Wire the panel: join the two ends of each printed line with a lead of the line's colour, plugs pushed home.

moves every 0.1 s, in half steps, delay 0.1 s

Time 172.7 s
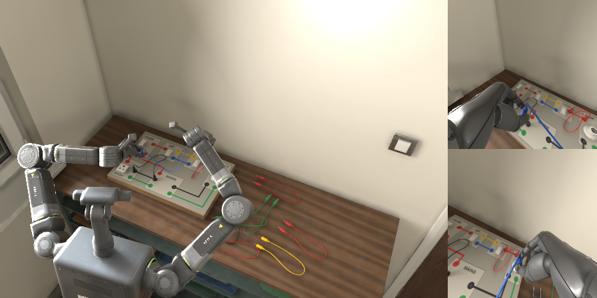C548 R477813536480598509546501589001t515535624i516558625m507545563r490543556l478541551e515790446 L420816531555580525544497410000t515463624i516440625m507455563r490457556l478458551e328794505

hold
hold
R496500502 L502500499
R485514532504506507500 L511510513504498498500
R471530566509512513500 L522522527504496496500
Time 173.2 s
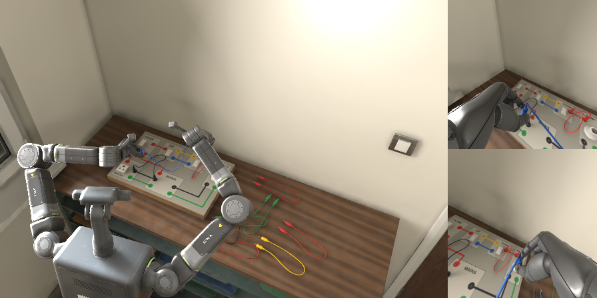C548 R476814538479597510546501589001t515535624i516558625m507545563r490543556l478541551e514790447 L420816531556579526544498410000t515463624i516440625m507455563r490457556l478458551e328794505

R463552590512518519500 L531538536506494495500
R461566591514520520500 L531550536506494495500
R464582581514520520500e479536547 L527556527508496494500
R467592568516520519500 L520558517508496494500
R475602553518520518500 L512556510508496494500e512526514
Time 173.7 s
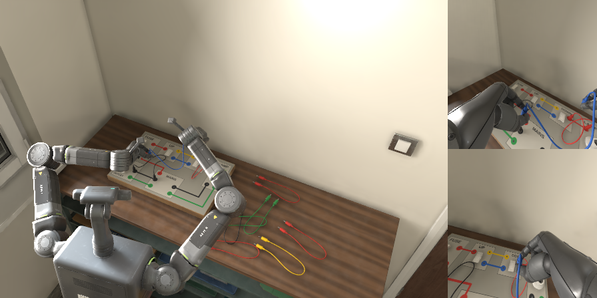C548 R467830559467592523559501580001t515535624i516558625m507545563r490543556l478541551e508798460 L427828539558575532548500412000t515463624i516440625m507455563r490457556l478458551e334800510

R479610539518520518500 L508556507508494494500e511522513
R488608526517518516500 L504552504506496495500
R492602515514514515500 L505550502504496496500
R495588507509510509500 L503544501
R496572502e502536513 L502536499
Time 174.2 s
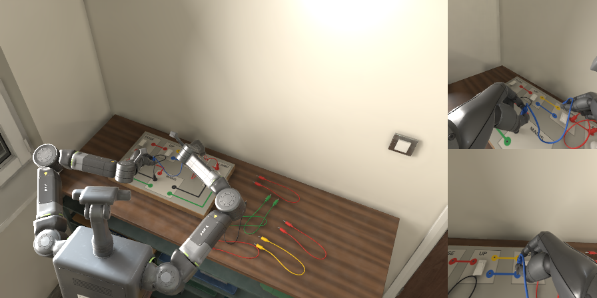C548 R464855567461584539569499572001t515535624i516558625m507545563r490543556l478541551e510810464 L429841541560571537551502414000t515463624i516440625m507455563r490457556l478458551e336806513

R497542499e499518507 L499522498
R499518498e499506503
hold
hold
hold
